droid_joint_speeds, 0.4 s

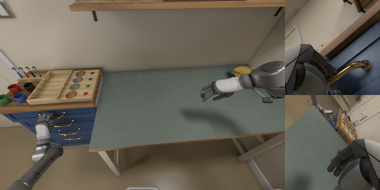R joints 77 94 -106 106 -22 36 65, 538 -341 956, 30 10 -95, 4 99 12, 39, tips 14 23 134, 25 79 135, 7 79 135, -11 79 131. L joints 2 37 -19 57 49 59 -4, 581 606 726, 96 20 -22, -22 -4 -98, 17, tips 16 -34 134, 25 -68 136, 6 -67 135, -11 -68 132. Torso joints 701. Base. Head 0 46. Camera 134 0 1401, 69 0 -72, 0 -100 0

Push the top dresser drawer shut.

[0.00, 0.00, 0.00, 0.01, 0.00, 0.00, 0.00, 0.62, 0.000, 0.000, 0.000, 0.000, 0.000, 0.000, 0.000, 0.000, 0.000, 0.000, 0.000, 0.000, 0.06, -0.01, -0.02, -0.07, 0.00, 0.01, 0.02, 0.82, 0.000, 0.000, 0.000, -0.002, 0.004, 0.000, 0.000, 0.000, 0.000, 0.000, 0.000, 0.000, 0.000, 0.000, 0.000, 0.000, 0.00, 0.00]
